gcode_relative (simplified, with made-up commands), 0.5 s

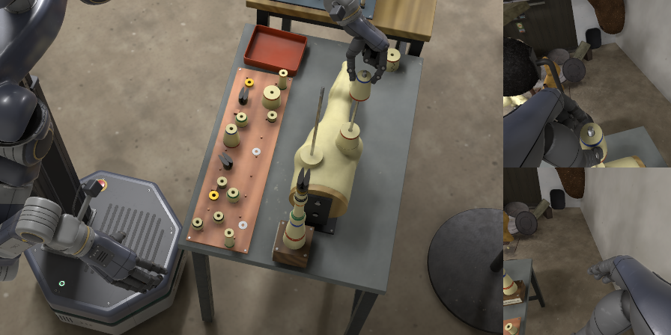R 351 -336 442, 25 43 -87, 87 -50 0, 96, tips 15 -12 123, 21 106 124, 4 106 125, -13 107 122, -28 104 102. L 708 185 464, 4 -50 -87, -99 -10 1, 19, tips 16 -22 125, 16 -67 126, 7 -45 63, -10 -42 56, -22 -41 51. Base. Camera 685 -826 1847, -11 46 -88, 97 25 1

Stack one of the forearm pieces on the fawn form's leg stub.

T2 G91 G1 X-0.2 Y-0.1 Z-102.9 A0.0 B0.0 C0.0 S3.6
